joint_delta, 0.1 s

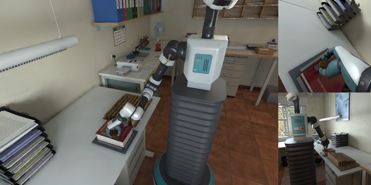R joints -13 27 99 -9 -72 72, 344 -458 96, 0 0 -100, 49 -87 0, 31, tips 15 24 124, 23 70 125, 7 70 125, -10 41 65, -21 39 59. Torso joints 439. Base. Camera 940 26 864, -77 -37 -51, -42 91 -4

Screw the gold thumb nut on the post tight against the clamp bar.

R418605531650688308501t500500500i500500500m500500500r500500501l500500501 B500500500
